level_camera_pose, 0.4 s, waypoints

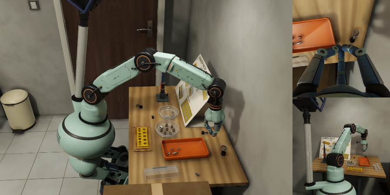R 336 869 962, 7 100 -6, 86 -9 -51, 1, tips 0 -8 147, 8 5 147, -7 4 147. Base. Camera 987, 0 56 83, 100 0 0
R584717491507600494586491449001t500500500i500500500m500500500 B500500500

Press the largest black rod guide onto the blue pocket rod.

R585718490507600494586491449000t500498499i501501500m499501499
